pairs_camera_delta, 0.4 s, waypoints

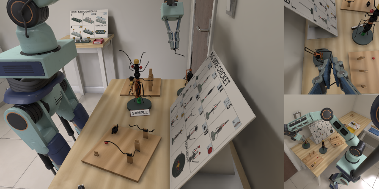R 148 -229 911, 8 100 3, -100 8 -4, 8. Base. Camera 489, -5 -87 -49

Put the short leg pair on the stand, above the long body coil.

position x=+29 y=-4 z=-34 rotation rx=+0.8 ry=+11.5 rz=+6.3 grip=-8 | base forward=+0 left=+0 turn_left=+0.0
